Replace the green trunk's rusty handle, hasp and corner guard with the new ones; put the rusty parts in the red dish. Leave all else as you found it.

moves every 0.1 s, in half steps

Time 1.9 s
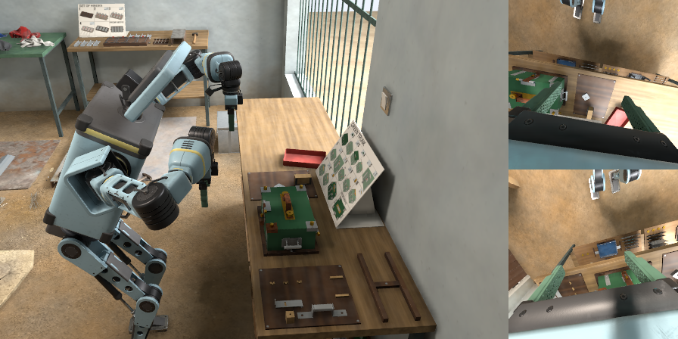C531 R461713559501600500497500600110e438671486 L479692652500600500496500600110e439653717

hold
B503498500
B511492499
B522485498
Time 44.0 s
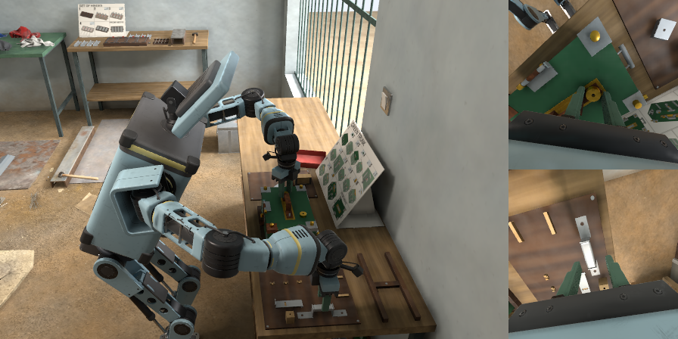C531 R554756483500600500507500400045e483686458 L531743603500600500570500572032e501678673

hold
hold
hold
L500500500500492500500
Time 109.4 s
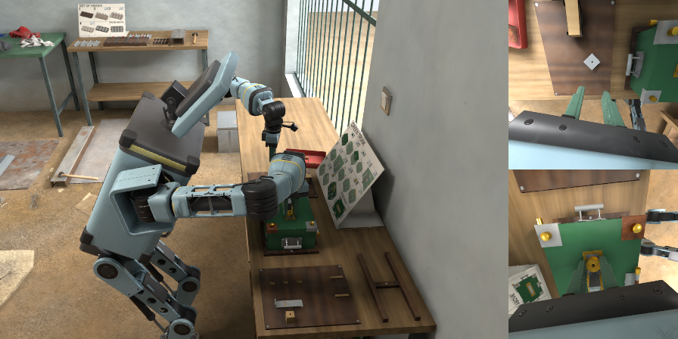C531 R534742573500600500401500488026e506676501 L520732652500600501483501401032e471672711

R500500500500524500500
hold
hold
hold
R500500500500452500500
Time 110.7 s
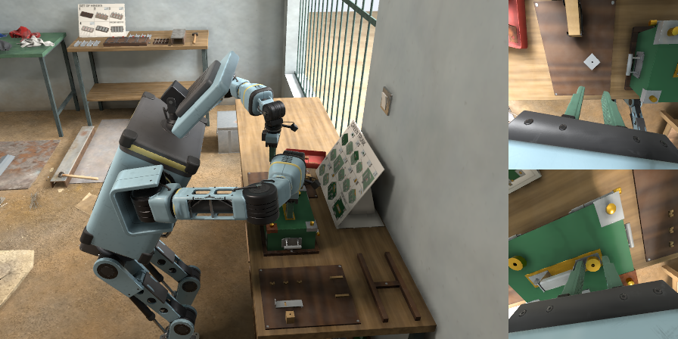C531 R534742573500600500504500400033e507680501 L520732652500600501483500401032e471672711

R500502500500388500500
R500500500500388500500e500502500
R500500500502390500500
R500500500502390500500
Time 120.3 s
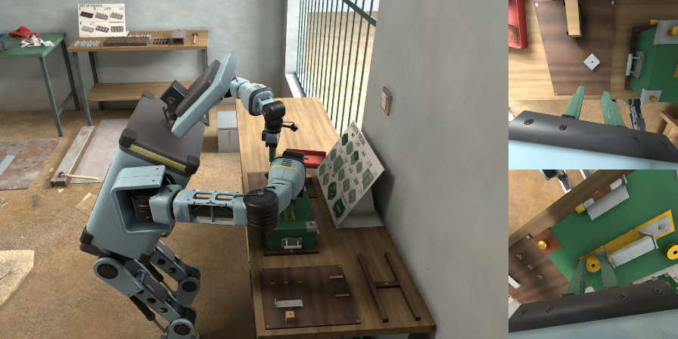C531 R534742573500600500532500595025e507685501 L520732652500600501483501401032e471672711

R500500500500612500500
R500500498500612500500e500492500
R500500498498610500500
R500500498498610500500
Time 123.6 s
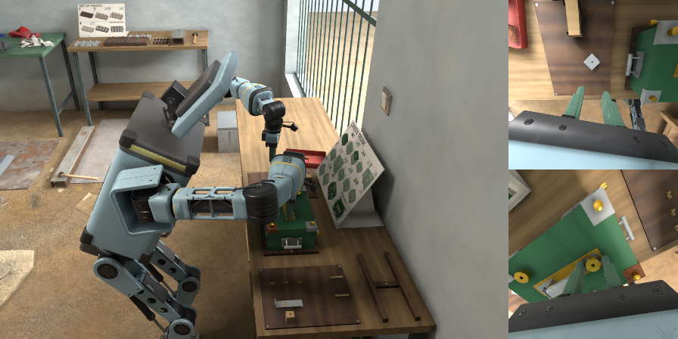C531 R534743573500600500484500401032e507680501 L520732652500600501483501401032e471672711

R500500500502390500500
R500500500500390498500
R500500500500390498500e500500500
R500500500500390500500
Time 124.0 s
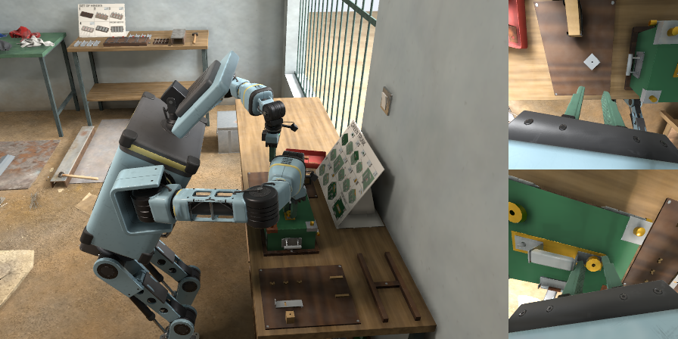C531 R534743573500600500562500422032e507682501 L520732652500600501483501401032e471672711

R500500500500390500500
R500502500502390500500
R500500500502388500500
R500500500500388500500
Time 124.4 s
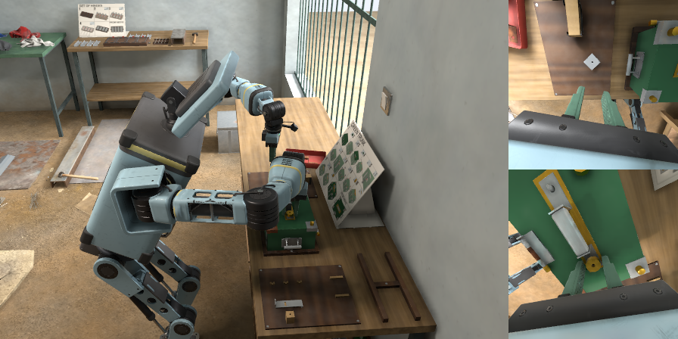C531 R534743573500600500600500494032e507684500 L520732652500600501483501401032e471672711

R500500500500390500500
R500500500500390500500e500500500
R500500498500390500500
R500500500500390500500
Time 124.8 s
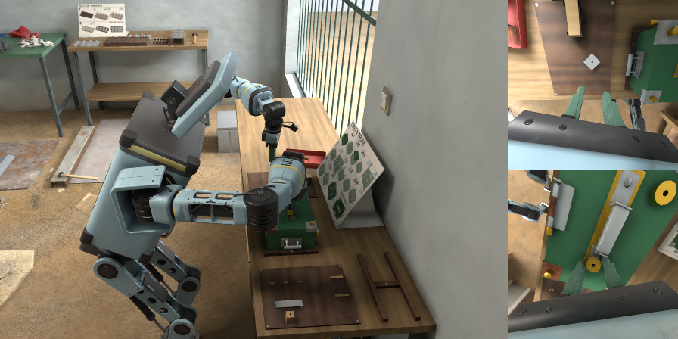C531 R534743573500600500572500570032e507685501 L520733652500600501483501401032e471672711

R500500500502390500500
R500500500502388500500
R500500500500388500500
R500500500500390500500e501500504
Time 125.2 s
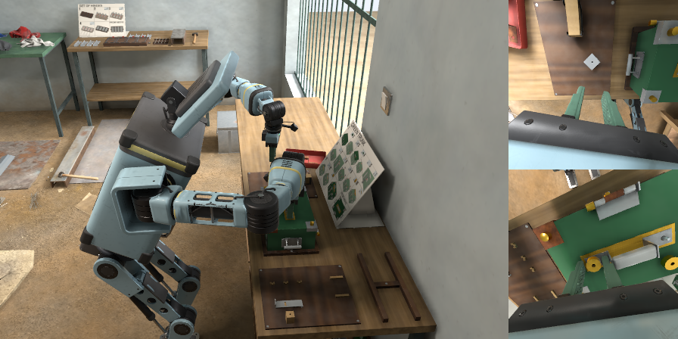C531 R534743573500600500496500600032e507687500 L520732652500600501483501401032e471672711

R500500500500390500500
R500500500500398500500
R500500500500436500500
R500500500500476500500
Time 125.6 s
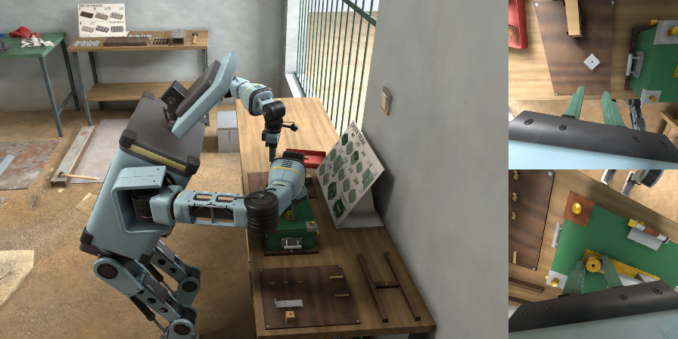C531 R534743573500600500434500575032e507687500 L520732652500600501483501401032e471672711

hold
R500500500500502500488
R500500500500502500500
hold
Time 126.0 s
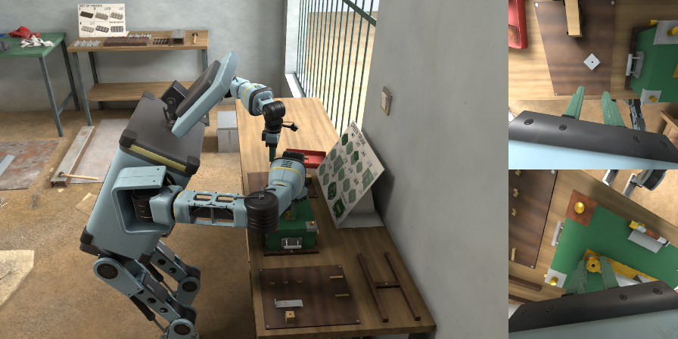C531 R534743573500600500433500574025e507687500 L520732652500600501483501401032e471672711

hold
hold
R500500500500500500495
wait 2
R500500500500546500500
R500500500500592500500e500494500
R500500500500610500500
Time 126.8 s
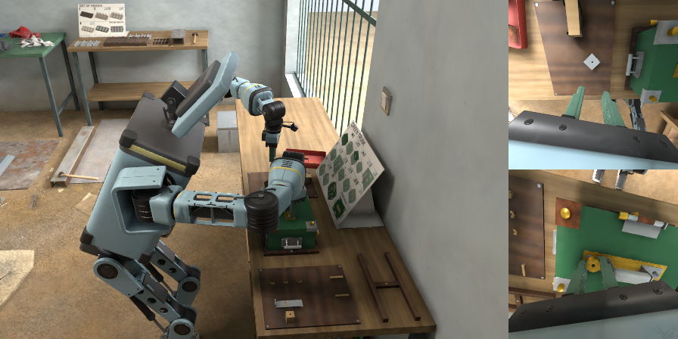C531 R534743573500600500461500592024e507686500 L520733652500600501483501401032e471672711

R500500500500610500500
R500500500498610500500
R500500500498610500500e500492502
R500500500498610500500
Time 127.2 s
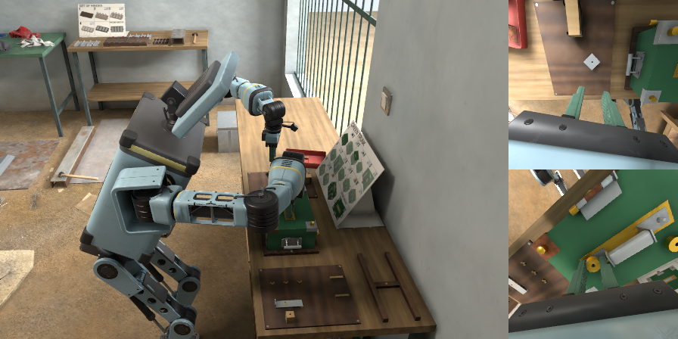C531 R534743573500600500542500591024e507686500 L520732652500600501483501401032e471672711

R500500500500610502500
R500500500500610502500e500492502
R500500498498610500500
R500500498498610500500
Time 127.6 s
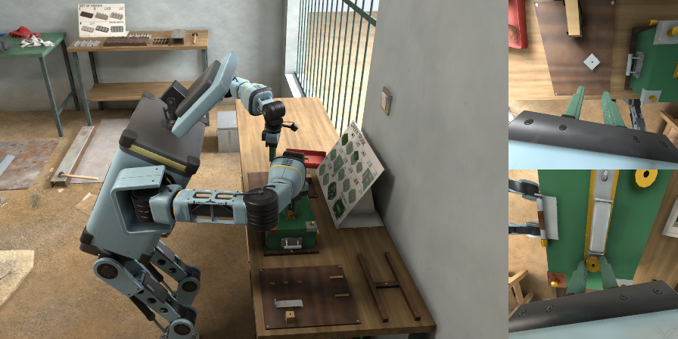C531 R534743573500600500595500531024e507684501 L520732652500600501483501401032e471672711

R500500498498612500500
R500500500498612500500
R500500500498610502500e498488500
R500500500500610500500
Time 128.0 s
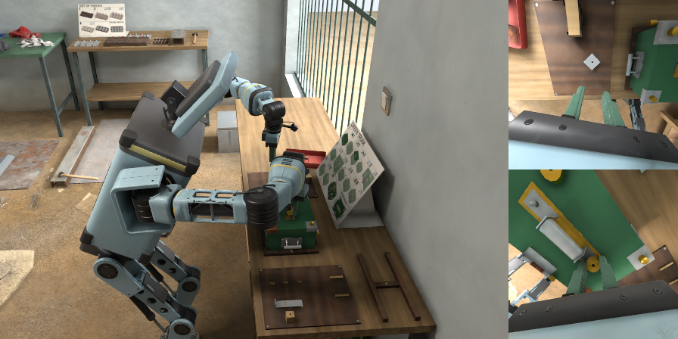C531 R534743573500600500587500450024e507683501 L520732652500600501483501401032e471672711

R500500500500610500500
R500500500500610500500
R500500500498610500500
R498500500498610502500e498488500
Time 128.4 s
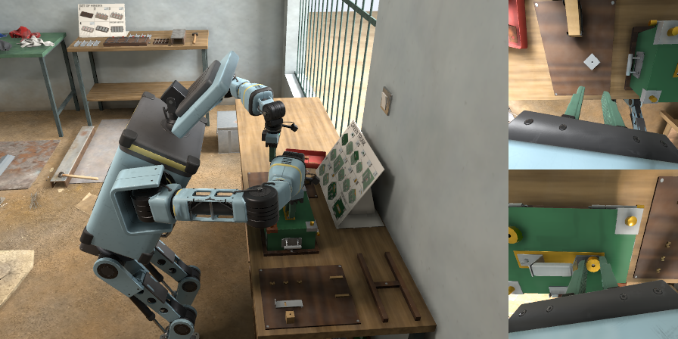C531 R534743573500600500521500402024e507682501 L520732652500600501483501401032e471672711

R498500500500610502500
R500500500498610500500
R500500500498612500500
R500500500500612500500e499488504
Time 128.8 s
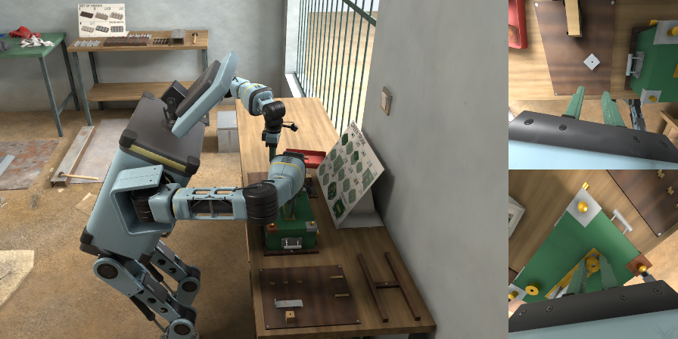C531 R534743573501600500442500418024e507680501 L520732652500600501483501401032e471672711

R500500500500606502500
R500500500500472500500
hold
hold
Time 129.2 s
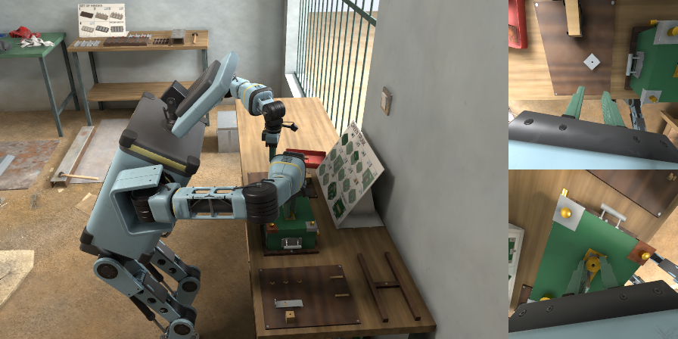C531 R534743573500600500433500426024e507679501 L520732652500600501483501401032e471672711

hold
hold
R500500500500500500510 L510502477500478500508
R500500500500500500509 L522504453498452500500
